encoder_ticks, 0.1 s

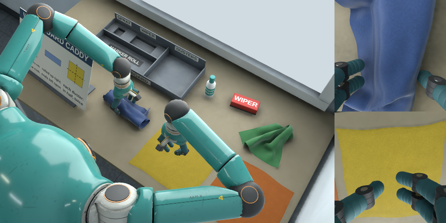R joints 89 74 -55 131 94 -94 -12, 380 -192 149, -1 0 -100, 0 100 0, 14, tips 0 -16 146, 12 15 147, -12 15 147. L joints 118 51 -109 105 -85 58 -108, 468 108 29, -1 0 -100, -100 5 1, 64, tips 0 42 146, 12 -39 146, -12 -40 147. Torso joints 410. Base. Camera -84 -482 1264, 43 30 -85, 61 -79 3
3062,2885,1418,3542,3118,978,1915,14,0,-16,146,12,15,147,-12,15,147,3390,2627,806,3244,1084,2709,822,64,0,42,146,12,-39,146,-12,-40,147,410,0,0,2048

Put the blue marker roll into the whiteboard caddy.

3062,2885,1418,3542,3118,978,1915,14,0,-16,146,12,15,147,-12,15,147,3390,2627,806,3244,1084,2709,822,50,0,38,146,12,-27,146,-12,-28,147,410,0,0,2048
